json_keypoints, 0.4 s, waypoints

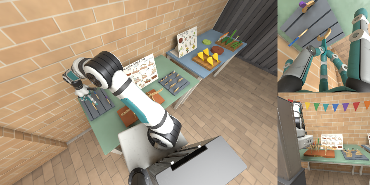R 566 361 208, 0 1 -100, -22 97 1, 4, tips 0 -8 146, 100 -33 140, 7 9 146, -6 9 147, -99 -32 140. Base. Camera 8 160 913, 51 -23 -83, -41 -91 0
{"arm": {"points": [565.3, 360.2, 328.3, 568.6, 349.4, 208.3, 563.2, 372.8, 208.4], "thumb": [0.0, -7.7, 146.3], "index": [100.3, -32.6, 139.7], "middle": [6.6, 9.1, 146.3], "ring": [-6.3, 9.0, 146.7], "little": [-98.8, -31.7, 140.0]}, "base": [0.0, 0.0, 0.000]}

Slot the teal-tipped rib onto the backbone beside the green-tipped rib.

{"arm": {"points": [538.0, 325.6, 370.9, 540.8, 316.8, 250.8, 536.4, 336.3, 251.0], "thumb": [0.0, 5.3, 138.2], "index": [100.1, -32.5, 140.2], "middle": [-0.9, -0.8, 138.9], "ring": [1.4, -1.8, 139.1], "little": [-89.0, -29.1, 145.1]}, "base": [0.1, 0.0, 0.000]}
